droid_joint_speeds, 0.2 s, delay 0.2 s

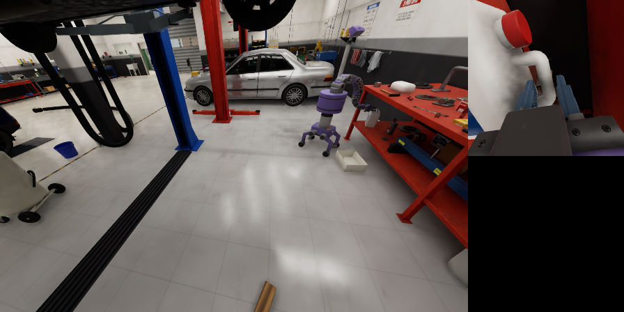R joints -72 34 3 19 41 -27 -82, 462 522 632, 90 42 -12, 16 -6 98, 33. Torso joints 21. Base. Camera 876 -2554 1580, -64 50 -58, 65 76 -7

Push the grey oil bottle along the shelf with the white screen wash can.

[0.02, 0.01, 0.02, -0.03, -0.04, 0.03, -0.05, 0.65, 0.000, 0.000, 0.000, 0.00]
